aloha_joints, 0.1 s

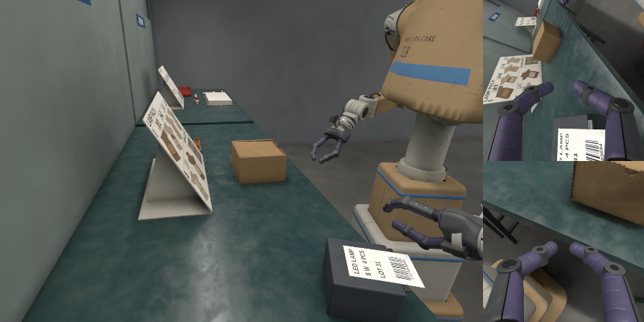R joints -26 23 -25 124 -11 -39 100, 281 -122 59, 60 46 -66, 61 -79 0, 15, tips 0 -16 146, 0 15 147. L joints -47 72 -5 99 -9 47 57, 234 335 124, 44 -84 -33, -56 3 -83, 24, tips 0 20 146, 0 -20 147. Torso joints 587. Base. Camera 508 796 422, 5 -92 -39, -100 -6 2
[-0.826, 1.265, -0.096, 1.736, -0.151, 0.815, 0.994, 0.19, 0.000, 0.020, 0.146, 0.000, -0.020, 0.147, -0.462, 0.409, -0.437, 2.157, -0.193, -0.684, 1.738, 0.12, 0.000, -0.016, 0.146, 0.000, 0.015, 0.147, 0.587, 0.000, 0.000, 0.000]

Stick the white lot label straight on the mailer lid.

[-0.768, 1.369, -0.188, 1.553, -0.166, 1.040, 0.789, 0.20, 0.000, 0.020, 0.146, 0.000, -0.021, 0.147, -0.462, 0.409, -0.437, 2.157, -0.193, -0.685, 1.739, 0.12, 0.000, -0.016, 0.146, 0.000, 0.015, 0.147, 0.587, 0.000, 0.000, 0.000]
